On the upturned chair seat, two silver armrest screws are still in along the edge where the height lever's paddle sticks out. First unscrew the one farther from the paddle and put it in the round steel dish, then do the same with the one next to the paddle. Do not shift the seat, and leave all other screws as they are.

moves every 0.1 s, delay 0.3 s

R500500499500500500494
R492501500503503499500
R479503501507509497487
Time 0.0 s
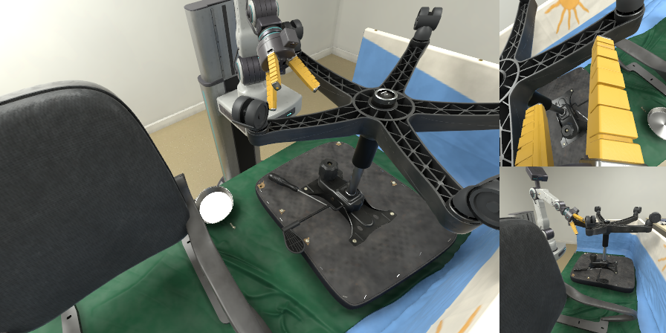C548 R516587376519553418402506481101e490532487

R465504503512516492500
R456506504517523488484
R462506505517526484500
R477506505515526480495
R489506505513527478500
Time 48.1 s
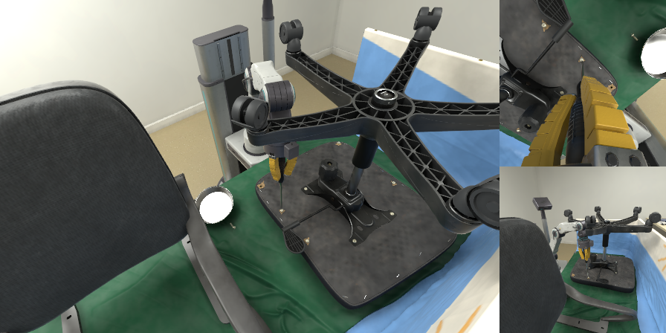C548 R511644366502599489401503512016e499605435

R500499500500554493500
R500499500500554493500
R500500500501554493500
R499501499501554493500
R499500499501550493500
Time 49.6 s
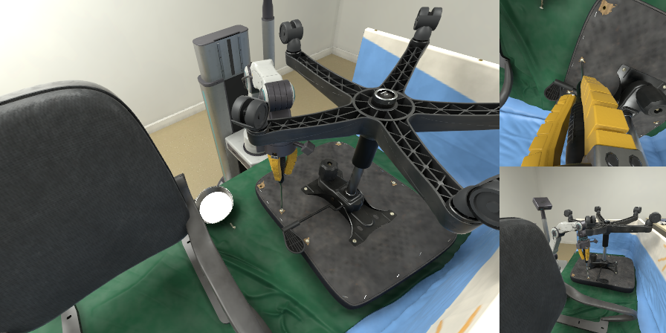C548 R511644366502599487537511592016e499604436

R500503500499457506500
R500503499499447507500
R500503499500444507500
R500503499500444507500
R499503500500444507500
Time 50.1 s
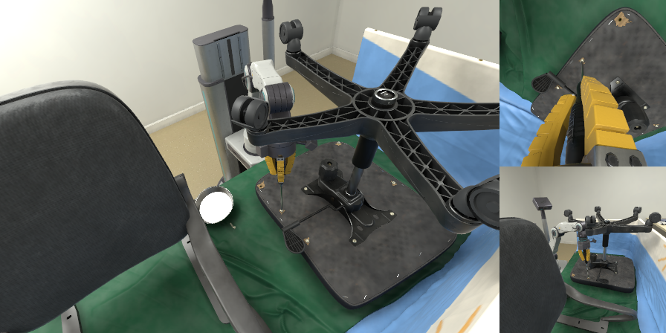C548 R511645366502599487495513599016e499604437

R499503500500443507500
R499503500500443507500
R499503500500444507500
R499503500500444507500
R499503499501444507500
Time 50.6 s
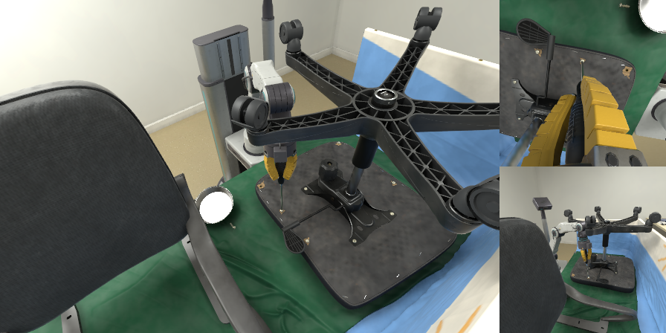C548 R511645366502599487411508545016e499604436

R499503499500444507500
R499503500500443507500
R499503500500443507500
R499503500500444507500
R499503500499444507500
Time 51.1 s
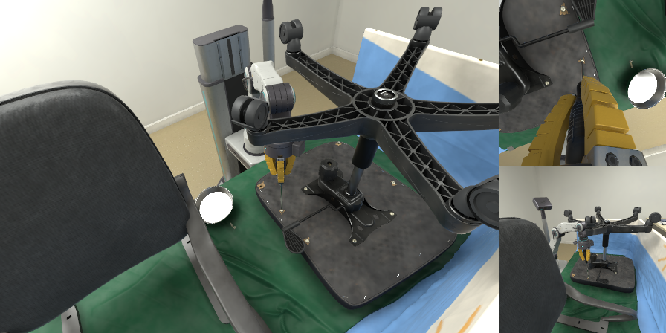C548 R511645366502599488416495447016e499605436

R499503500499444507500
R499503499499444507500
R499504499499443507500
R499504499499443507500
R500504499499444507500
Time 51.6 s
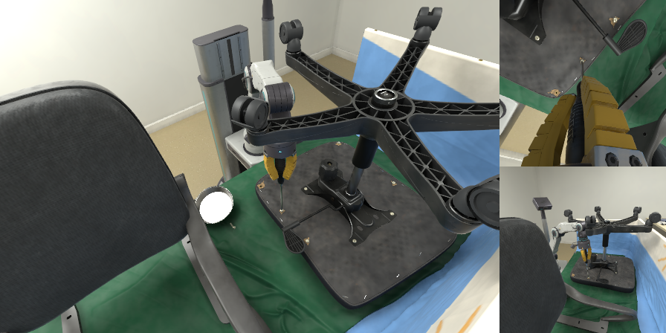C548 R511645366502599488504488401016e499604436

R500504499498444507500
R500504499498444507500
R500504499499447507500
R500504498499466504500
R500504499500487502500
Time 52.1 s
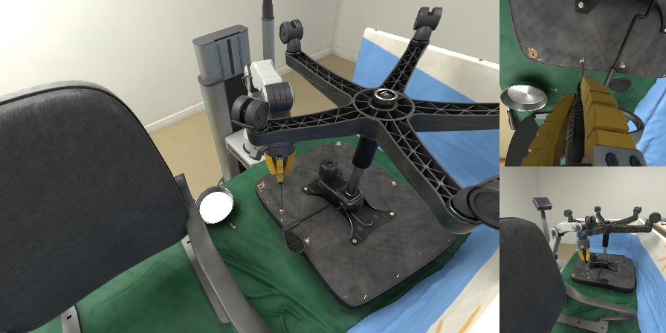C548 R511645366502599487588492454016e499604437

hold
hold
R500499499500505499500
R500495499501513498500
R500494500501530496500
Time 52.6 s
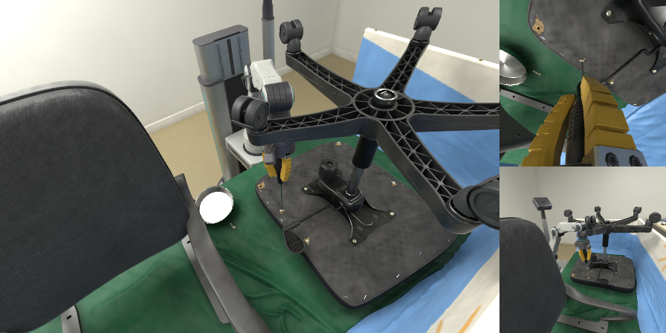C548 R511645366502599487600497492016e499604437

R500497500502546494500
R500499500502552494500
R500501500502553494500
R500500500502554494500
R500499500502554494500
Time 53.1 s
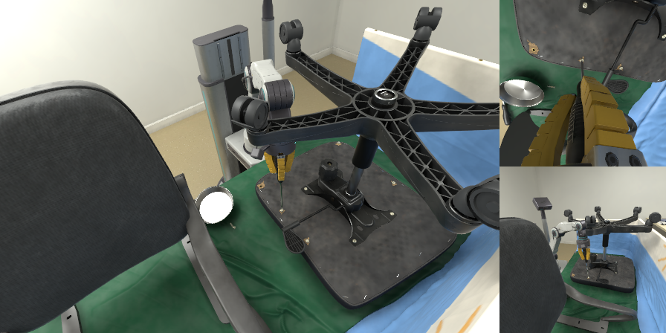C548 R511643366502599487582491443016e499604436

R500500500502554494500
R500500500502554494500
R500500500502554494500
R500500500501554494500
R500500500501554494500
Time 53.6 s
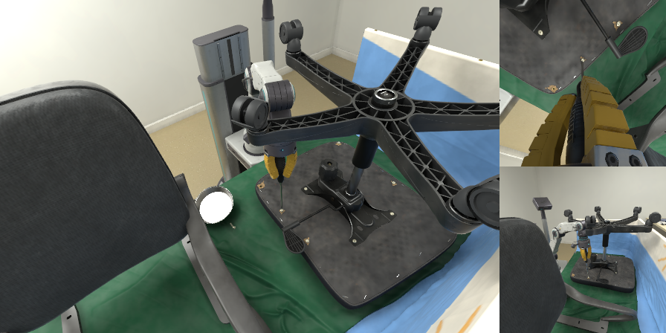C548 R511644366502599489494489401016e499605435

R500499500501554494500
R500500500501554494500
R500500500501554494500
R500500500501554494500
R500499500501554494500
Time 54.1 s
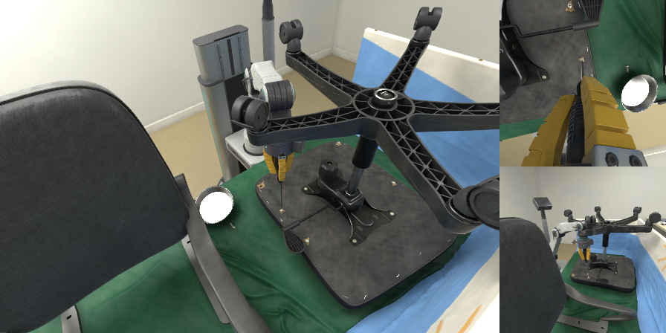C548 R511643366502599489412496453016e499605435

R500499500501554494500
R500500500501554494500
R500500500501554494500
R500500500501554493500
R500499500500554493500
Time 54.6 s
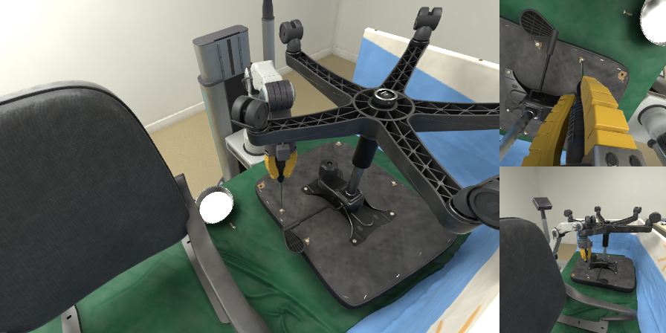C548 R511643366502599489409506542016e499605435

R500500499500554493500
R500500499501554493500
R500500500501550493500
R500500500501532496500
hold
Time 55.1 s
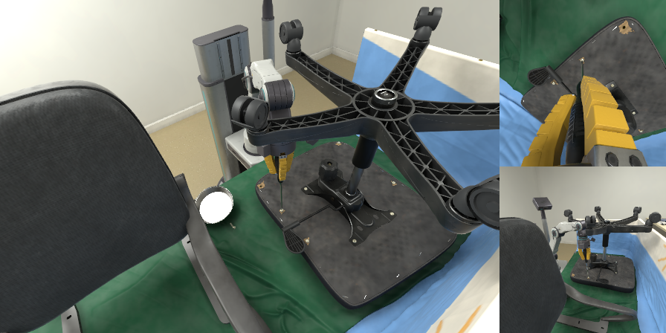C548 R511644366502599487499513599016e499604436

hold
R499500500500500500500
hold
R500501500
R500502500
R500504499
R500505499500496500500
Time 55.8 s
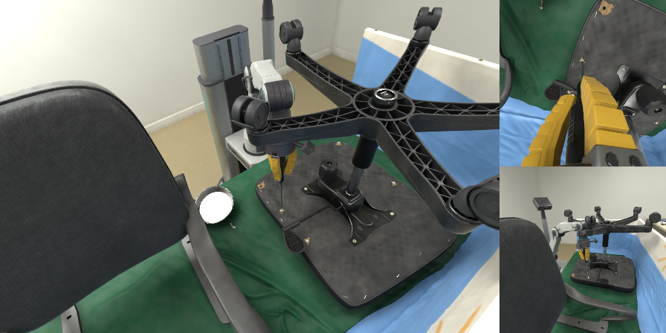C548 R511644366502599487537511592016e499604436

R500505499499477503500
R500505499499457506500
R501505498500447507500
R501505498500445507500
R501505498500444507500
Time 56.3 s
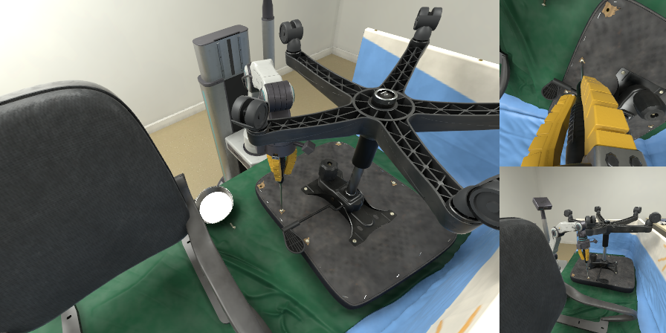C548 R511644366502599487523512596016e499604437

R500505499500444507500
R500505499500444507500
R500505499500444507500
R500505499500444507500
R500505499500444507500
